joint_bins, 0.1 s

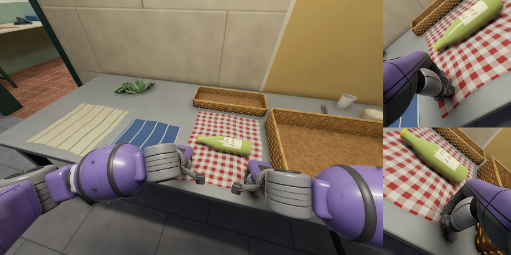R joints 104 46 -104 131 27 -81 96, 437 -102 15, 1 -1 -100, 100 0 1, 0, tips 17 45 122, 21 56 126, 6 51 124, -13 49 122. L joints 65 43 -59 132 18 -92 68, 436 107 18, 0 0 -100, -100 0 0, 0, tips 14 -48 124, 22 -50 126, 4 -46 125, -12 -47 122. Torso joints 386. Base. Head 14 43. Camera 180 21 471, 71 18 -68, 25 -97 0

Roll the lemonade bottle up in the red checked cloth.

128 128 128 128 128 128 128 0 128 128 128 128 128 128 128 128 128 128 128 128 128 128 128 130 126 127 129 0 127 134 133 128 123 131 128 124 129 128 126 128 128 128 128 128 128 128
